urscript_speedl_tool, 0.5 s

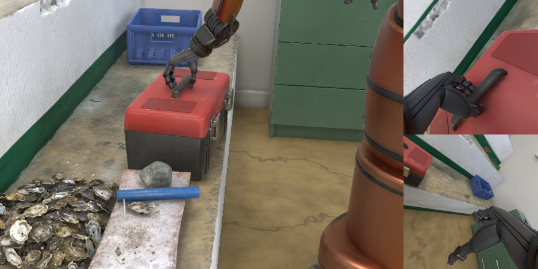R 477 272 1669, 0 100 0, -64 0 77, 81, tips 13 -10 103, 18 89 104, 3 90 105, -11 90 102. L -39 474 1473, 0 100 7, 97 2 -26, 34, tips 13 -15 105, 18 -61 105, 3 -61 105, -10 -61 102. Camera 667, 1 39 92, 100 -3 0

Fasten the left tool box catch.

speedl(in_tool([0.000, 0.000, 0.000, 0.00, 0.00, 0.00]), a=5) # right
rq_move(0) # right
set_thumb([0.000, 0.000, 0.000]) # right
set_index([0.000, 0.000, 0.000]) # right
set_middle([0.000, 0.000, 0.000]) # right
set_ring([0.000, 0.000, 0.000]) # right
speedl(in_tool([0.000, 0.000, 0.000, 0.00, 0.00, 0.00]), a=5) # left
rq_move(193) # left
set_thumb([0.000, -0.008, 0.000]) # left
set_index([0.000, 0.011, 0.000]) # left
set_middle([0.000, 0.014, 0.000]) # left
set_ring([0.000, 0.015, 0.000]) # left
